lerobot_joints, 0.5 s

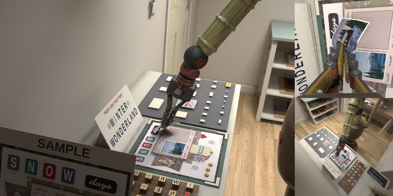R joints -20 18 38 89 -19 20 128, 637 193 85, 30 -1 -95, -95 0 -30, 0. Torso joints 234. Base. Camera 415 1258 729, 24 -86 -45, -96 -29 4
{"j1.pos": -20.3, "j2.pos": 18.5, "j3.pos": 37.7, "j4.pos": 88.5, "j5.pos": -19.3, "j6.pos": 19.6, "j7.pos": 128.0, "grip.pos": 0, "t1.pos": 233.7, "forward.pos": 0.0, "left.pos": 0.0, "turn_left.pos": 0.0}

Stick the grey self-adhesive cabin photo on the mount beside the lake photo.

{"j1.pos": -18.8, "j2.pos": 22.9, "j3.pos": 33.8, "j4.pos": 89.4, "j5.pos": -0.9, "j6.pos": 27.7, "j7.pos": 109.9, "grip.pos": 0, "t1.pos": 233.7, "forward.pos": 0.0, "left.pos": -0.1, "turn_left.pos": 0.0}
